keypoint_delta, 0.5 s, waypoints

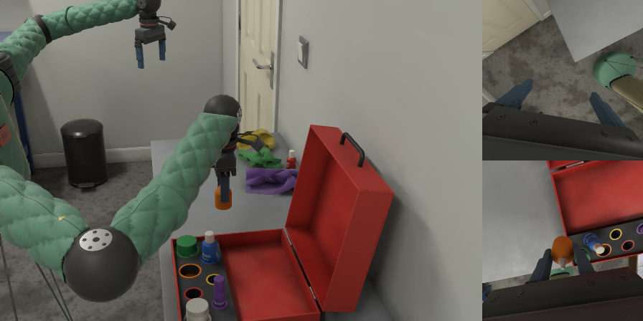R -39 667 1163, 0 100 0, 17 0 -99, 40. L -313 547 1891, 0 100 0, -50 0 -86, 110. Base. Camera 831, 0 45 90, 100 -1 0

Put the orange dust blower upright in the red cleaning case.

R426512361499500496498500505 L500500500500499500500500500 B500500500
